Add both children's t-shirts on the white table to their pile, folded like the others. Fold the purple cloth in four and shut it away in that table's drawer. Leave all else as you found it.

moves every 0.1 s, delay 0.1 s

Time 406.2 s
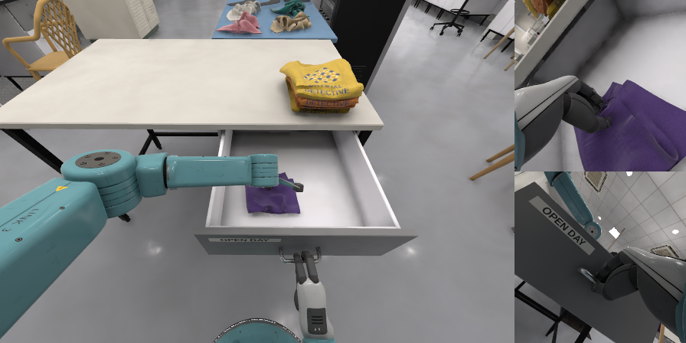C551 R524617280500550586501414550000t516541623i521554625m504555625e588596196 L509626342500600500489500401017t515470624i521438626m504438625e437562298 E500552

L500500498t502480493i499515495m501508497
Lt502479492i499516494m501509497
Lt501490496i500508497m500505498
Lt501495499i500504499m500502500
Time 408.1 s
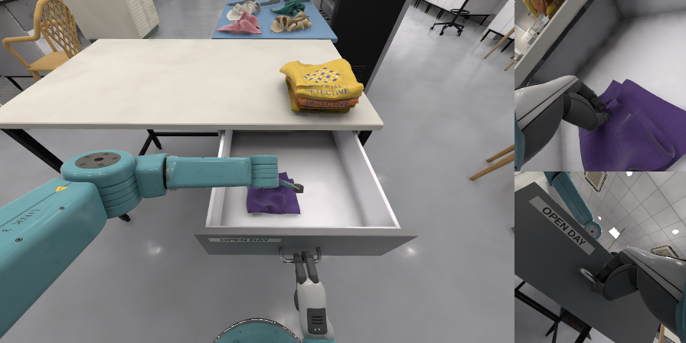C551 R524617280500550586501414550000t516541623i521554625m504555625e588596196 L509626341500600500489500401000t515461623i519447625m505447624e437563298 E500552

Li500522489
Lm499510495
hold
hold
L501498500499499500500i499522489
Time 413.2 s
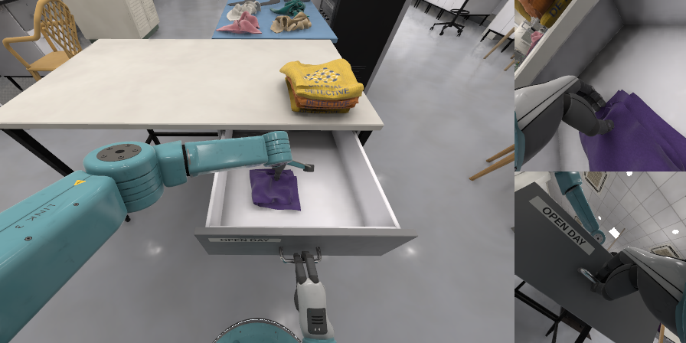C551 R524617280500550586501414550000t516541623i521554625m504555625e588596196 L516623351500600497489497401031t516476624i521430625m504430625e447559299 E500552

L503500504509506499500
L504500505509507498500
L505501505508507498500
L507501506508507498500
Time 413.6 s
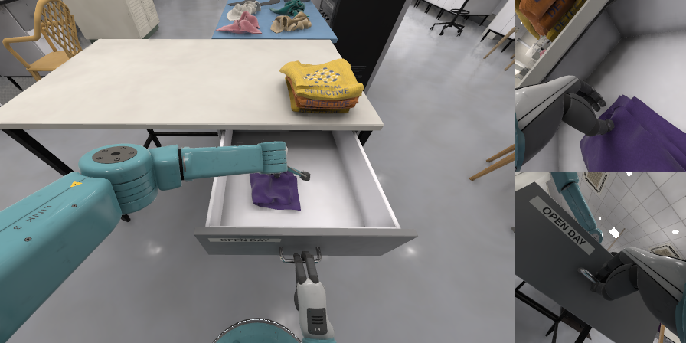C551 R524617280500550586501414550000t516541623i521554625m504555625e588596196 L517623354502600510480510403031t516476624i521430625m504430625e444560299 E500552

L509501507508507498500
L509501507507507499500
L509502507505506499500
L509502507504505499500
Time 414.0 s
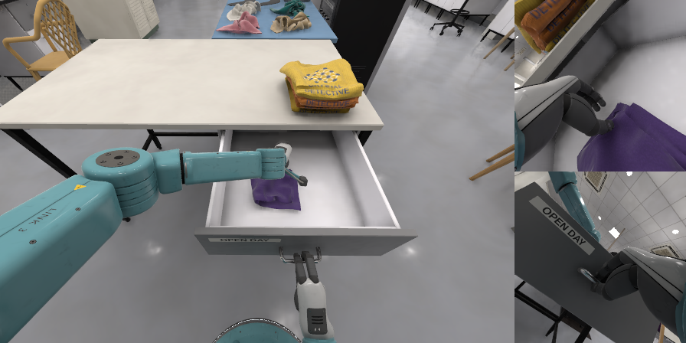C551 R524617280500550586501414550000t516541623i521554625m504555625e588596196 L521623357506598519470520407031t516476624i521430625m504430625e445562298 E500552

L510501507503504499500t499501500
L510501507
L510501508501501499500
L510501509e514505496
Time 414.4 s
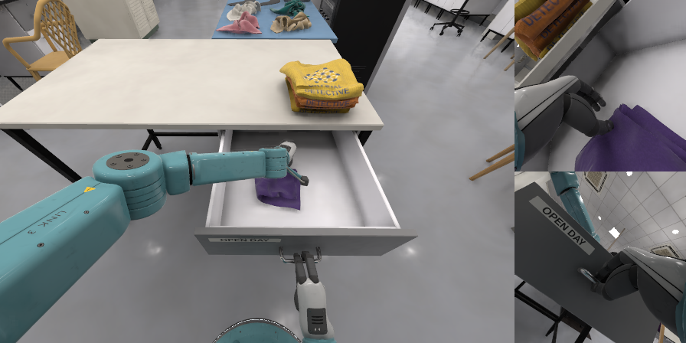C551 R524617280500550586501414550000t516541623i521554625m504555625e588596196 L525624360508597522466523409032t515477624i521430625m504430625e448562297 E500552

L509500507e513506495
L506500504t501500500e509505496
L502500502e505503498
hold
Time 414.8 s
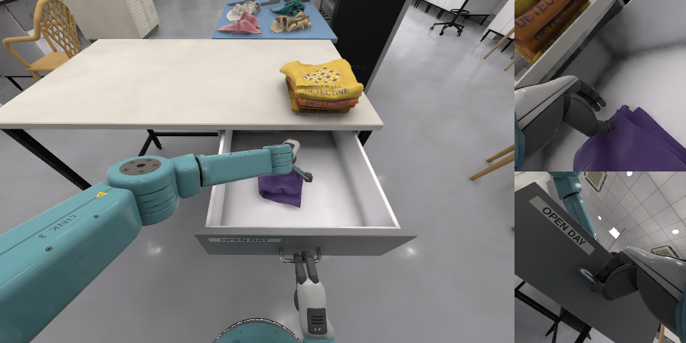C551 R524617280500550586501414550000t516541623i521554625m504555625e588596196 L528624363508597522466524409032t515477624i521430625m504430625e453564296 E500552

hold
hold
L500494498499499500500
L499487496498497501500t500499500
L497480492495495502500
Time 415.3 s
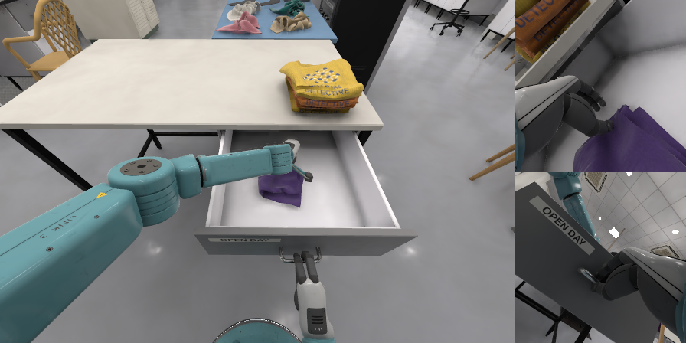C551 R524617280500550586501414550000t516541623i521554625m504555625e588596196 L528624363508597522466523409032t515477624i521430625m504430625e453564296 E500552

L494477488493493502500
L491476485491492502500
L489478483491492503500t500501500
L488479482491493503500
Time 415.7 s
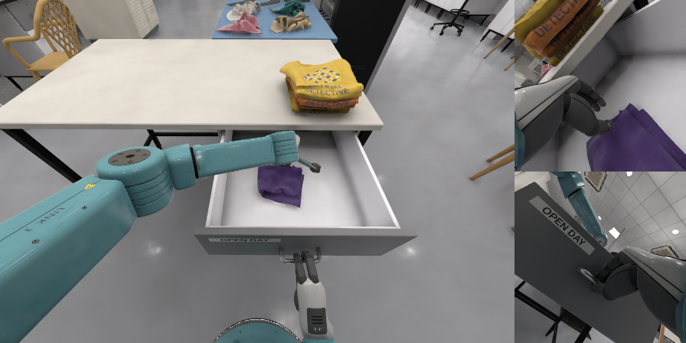C551 R524617280500550586501414550000t516541623i521554625m504555625e588596196 L525614357504599512476512404031t515476624i521430625m504430625e450559299 E500552

L487479482491492502500
L487478483492492501500e491487505
L487478484492492501500e491487505
L485478486492491501500e491489504
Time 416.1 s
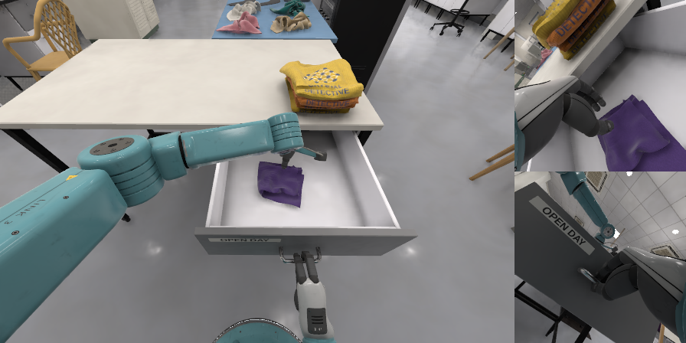C551 R524617280500550586501414550000t516541623i521554625m504555625e588596196 L520606351501600501485502401032t515477624i521430625m504430625e447555300 E500552

L485479487493491501500e492491503
L487482489495493501500e493492503
L491487492496495501500
L495494496
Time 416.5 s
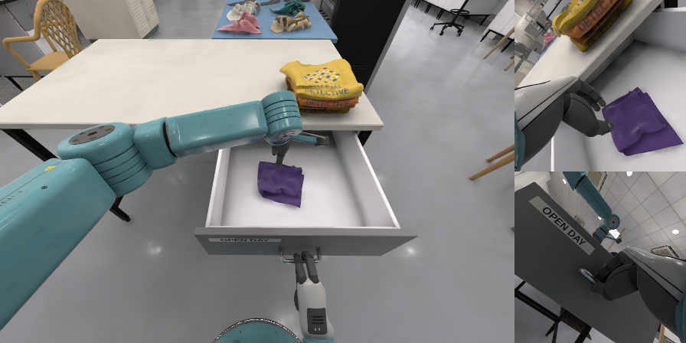C551 R524617280500550586501414550000t516541623i521554625m504555625e588596196 L514598345500600492497492400032t515477624i521430625m504430625e443551301 E500552

hold
L500499499
hold
hold
L505503496500501500500
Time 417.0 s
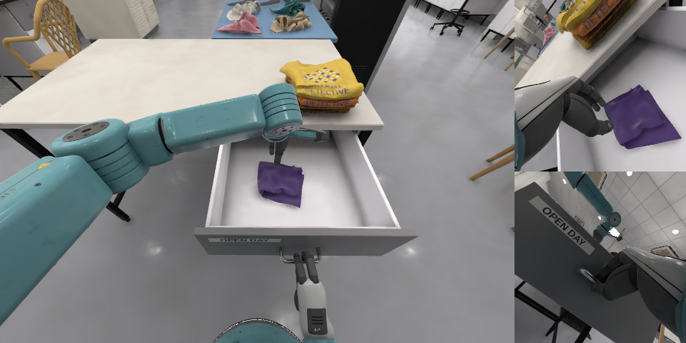C551 R524617280500550586501414550000t516541623i521554625m504555625e588596196 L513596344500599490499490401032t515477624i521430625m504430625e442550302 E500552

L509507493501502500500
L513511488503503500500
L516514486504503500500
L518518485504504500500
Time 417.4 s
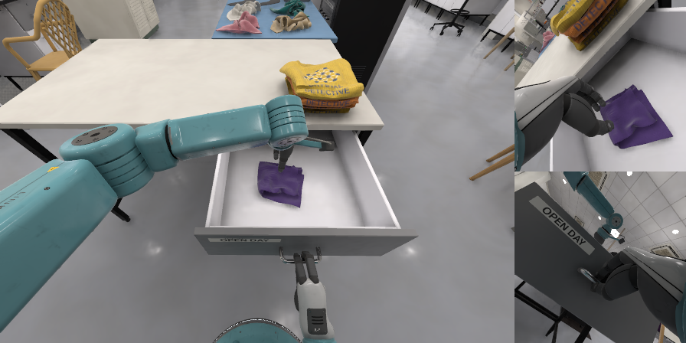C551 R524617280500550586501414550000t516541623i521554625m504555625e588596196 L517599340500600492496492400032t515477624i521430625m504430625e444552301 E500552

L517520486504504499500
L514521487505505499500
L512522489505505499500
L510525491504505500500e505510495
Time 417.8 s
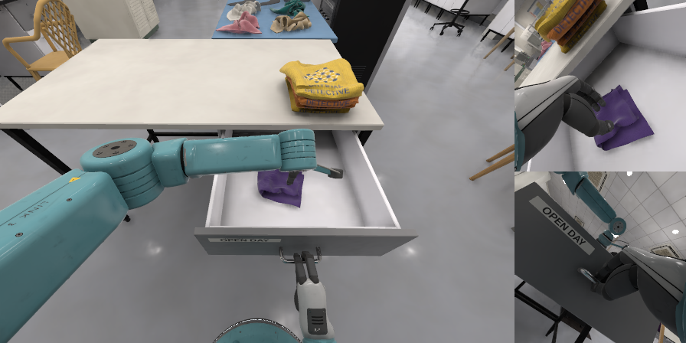C551 R524617280500550586501414550000t516541623i521554625m504555625e588596196 L523608335500600499490499401032t515477624i521430625m504430625e447557299 E500552

L508527493504504500500e505510495
L506527495504502500500e504514494
L504527496503501499500e503520491
L503522498503500499500e502519491
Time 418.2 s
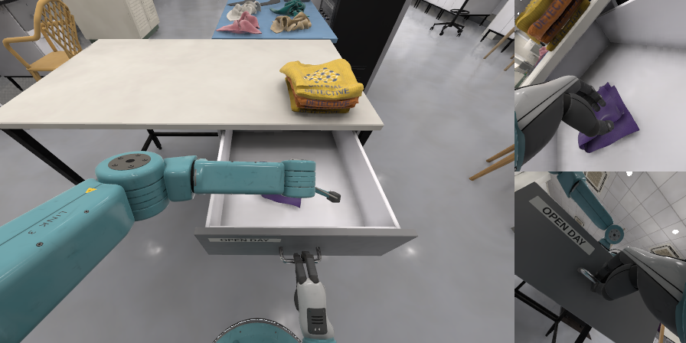C551 R524617280500550586501414550000t516541623i521554625m504555625e588596196 L527621333501600505485505401032t515477624i521430625m504430625e450565296 E500552

L501515499e501515492
L500508499
hold
L500500500
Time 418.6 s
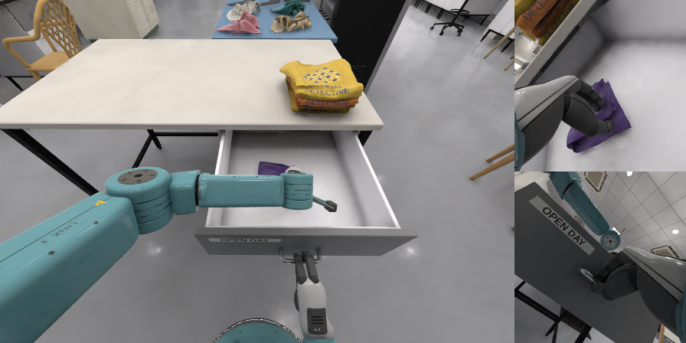C551 R524617280500550586501414550000t516541623i521554625m504555625e588596196 L527625333501600506485507401032t515477624i521430625m504430625e450569294 E500552

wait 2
L500499498t500495500i500504500m500504500
L499499497501500500500
L499500497i500504500m500504500
L499500496t500496500i500504500m500504500
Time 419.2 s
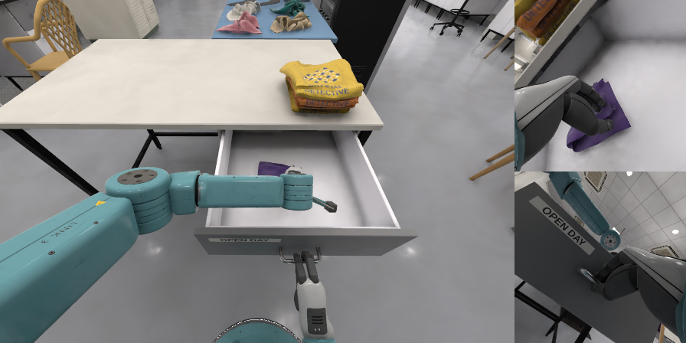C551 R524617280500550586501414550000t516541623i521554625m504555625e588596196 L527625332501600507486507401025t515473624i521433625m504433625e450569294 E500552

L500500496t500496500i500504500m500504500
L500500496t500496500i500504500m500504500
L500500496t500496500i500505500m500504500
L499499496t500496500m500504500
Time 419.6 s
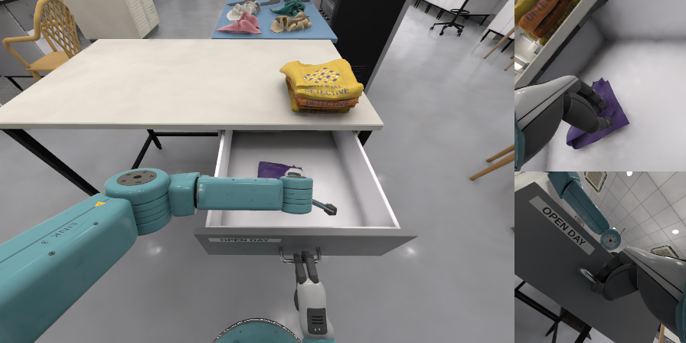C551 R524617280500550586501414550000t516541623i521554625m504555625e588596196 L526625331501600507486507401017t515469624i521437625m504437625e450570294 E500552

L499499496t500496500i500505500m500504500
L499500496t500496500i500505500m500505500
L500500497t500496500i500505500m500505500
Lt500496500i500505500m500505500
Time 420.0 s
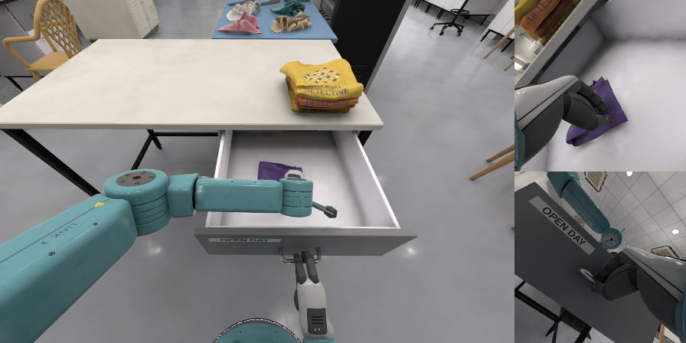C551 R524617280500550586501414550000t516541623i521554625m504555625e588596196 L526625330501600507486507401007t516465624i521443625m504442625e449570294 E500552

Lt500496500i500505500m500505500
Lt499496500i500505500m500505500
Lt499496500i500506499m500505500
Lt500495500m500505500
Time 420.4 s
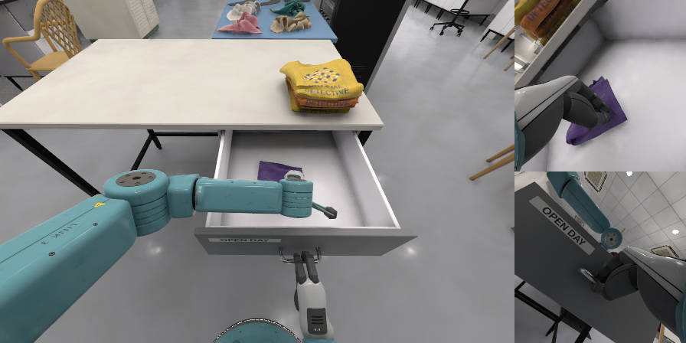C551 R524617280500550586501414550000t516541623i521554625m504555625e588596196 L526625329501600507486507401000t515461624i521448626m504448625e449570294 E500552

Lt500494500m500504500
Lt500493500
Lt501491497i499505498m500503498
Lt502478491i498515493m501508496
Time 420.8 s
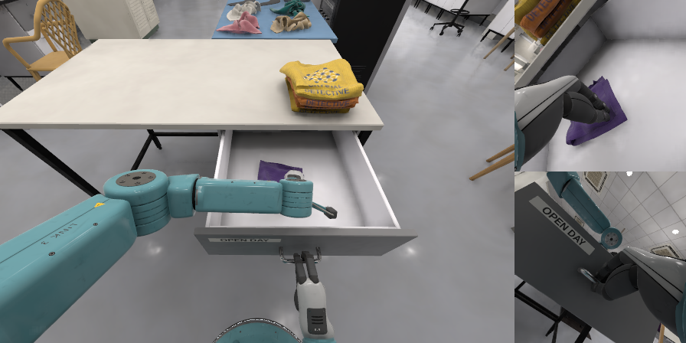C551 R524617280500550586501414550000t516541623i521554625m504555625e588596196 L526625329501600507486507401000t515459626i522450626m504452626e449570294 E500552

Lt504465483i496523488m501512493
Lt505462481i497526486m502513493
hold
L500499499499500500500
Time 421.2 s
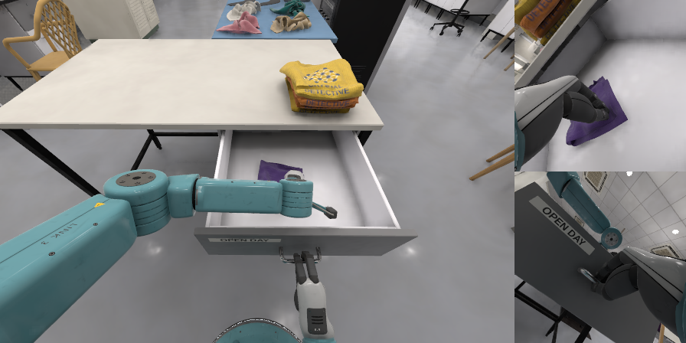C551 R524617280500550586501414550000t516541623i521554625m504555625e588596196 L526625329501600507486507401000t514455625i521450625m505453625e449570294 E500552

L500498498498500500500t506466482
L500497497497500501500m502511493
L500496497496501501500
L500495497495501501500
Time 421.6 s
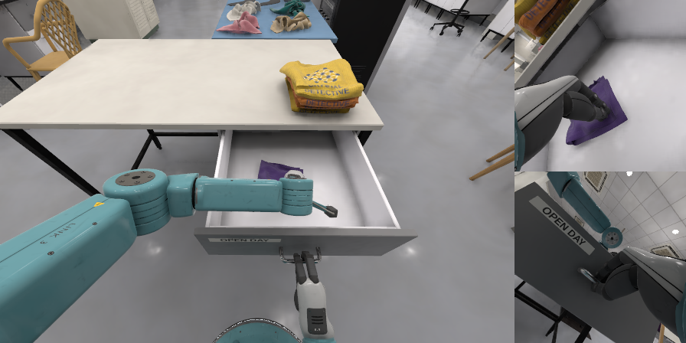C551 R524617280500550586501414550000t516541623i521554625m504555625e588596196 L526625329501600505485505401000t513453624i522451625m503454625e449570294 E500552

L499495497495500500500
L500496497496500500500
L500497497497500501500
hold
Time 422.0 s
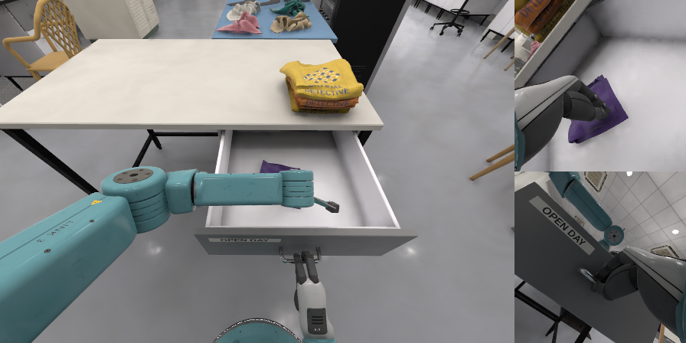C551 R524617280500550586501414550000t516541623i521554625m504555625e588596196 L526623327500600498485498401000t514453624i522451625m504454625e449569294 E500552

hold
hold
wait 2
L499493500500499500500t505470484i496522488m501509494
L498485500499498500500t503491495i498504497m500493499
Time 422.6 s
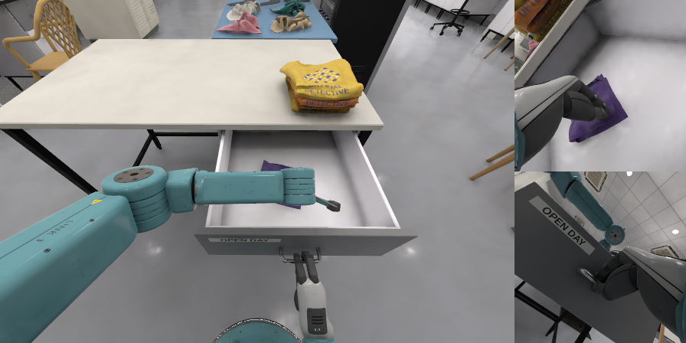C551 R524617280500550586501414550000t516541623i521554625m504555625e588596196 L526623327499600496485496401000t514453624i522451625m504454625e449568294 E500552

L496476501499497500500t501521501i500479502m498472501
L495470501499496500500t502535501i501466501m499467501e497485507
L493468501499497500500t502532502i500475500m501471501
L491468501499498500500t500524499i499482498m502484499
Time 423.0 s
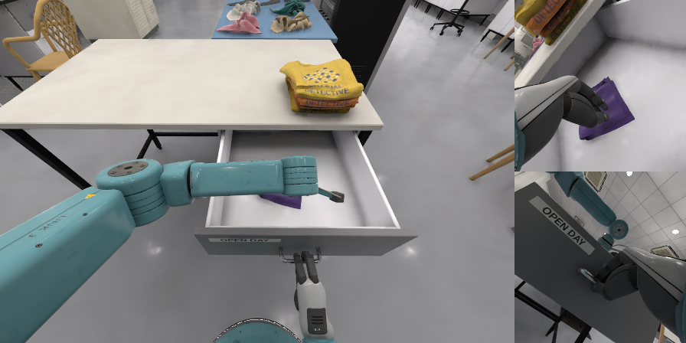C551 R524617280500550586501414550000t516541623i521554625m504555625e588596196 L524614327500600495489495401019t515467625i522434627m502432626e448565296 E500552

L487469501499498500500t500511499
L485469501499498500500
L483470501499498501500
L482473501499498501500
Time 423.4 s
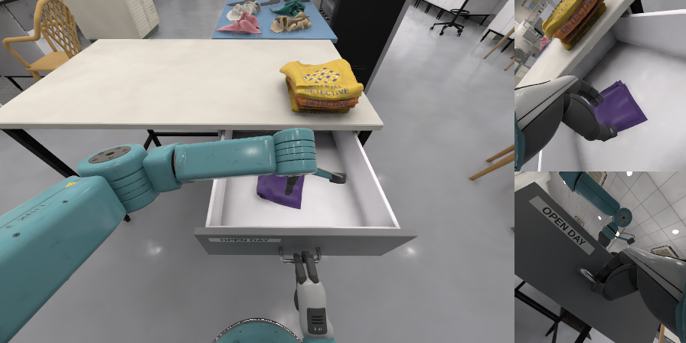C551 R524617280500550586501414550000t516541623i521554625m504555625e588596196 L518599328500600494492494401059t515490624i521416625m504416625e443558299 E500552

L485478501e488488505
L489485500500499500500e491490503
L494492500500499500500
hold
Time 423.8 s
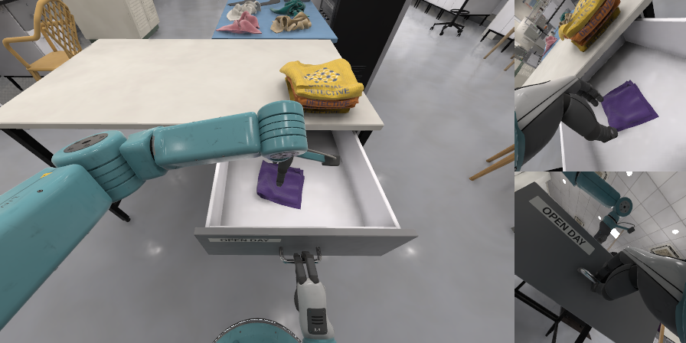C551 R524617280500550586501414550000t516541623i521554625m504555625e588596196 L513592328500600493494493400060t515491624i521416625m504416625e439555301 E500552

hold
hold
hold
L493493499501500500500t500505500i500495500m500495500
L484486498502501500500t500510500i500489500m500489500e482487503
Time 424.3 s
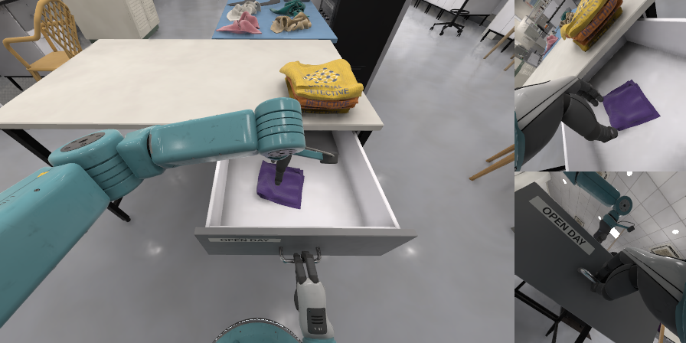C551 R524617280500550586501414550000t516541623i521554625m504555625e588596196 L512591328500600493494493400060t515491624i521416625m504416625e439555301 E500552

L473478497504502500500t500515500i500485500m500485500e470479504
L466474497505502500500t500517499i500486500m500483500e464480501
L461474497505502500500m500488500
L459477496505503500500i500494499
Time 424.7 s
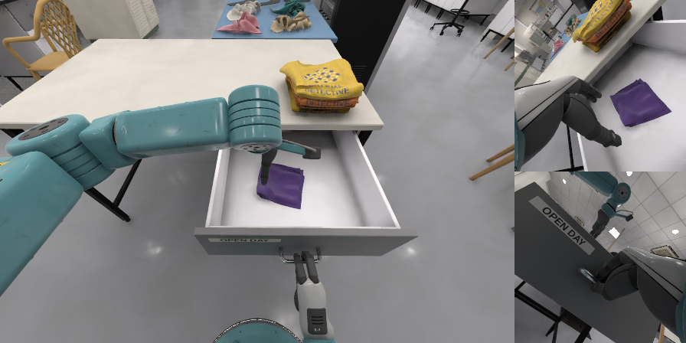C551 R524617280500550586501414550000t516541623i521554625m504555625e588596196 L502583328500600498492498400090t515506624i521400625m504401625e428548301 E500552

L457482496505503500500t500502499
L455486496505503500500m500499500
L454489495505502500500e451494479
L453491495504502500500
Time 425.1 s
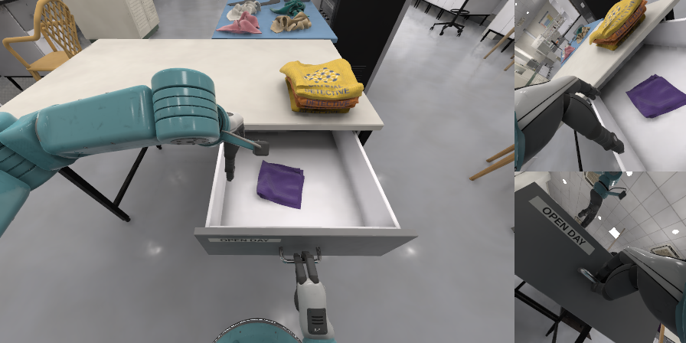C551 R524617280500550586501414550000t516541623i521554625m504555625e588596196 L484575327501600506488506401096t515512623i521395624m504394625e409545296 E500552

L453491496504502500500
L453493496504502499500
L454495496504503499500
L455497495503503500500
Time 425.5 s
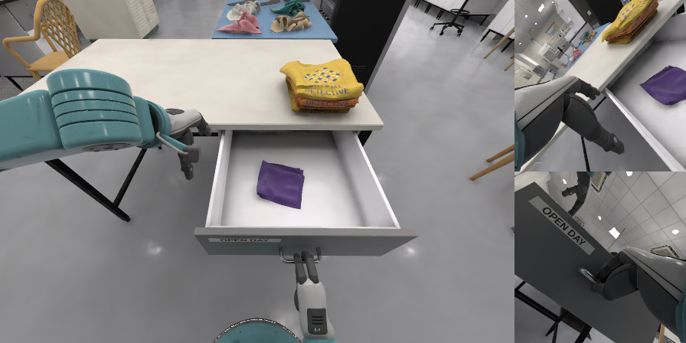C551 R524617280500550586501414550000t516541623i521554625m504555625e588596196 L462571325502599513485514402096t515512623i521395624m504394625e384543279 E500552

L462497496503502500500
L473498497
L486499498
hold
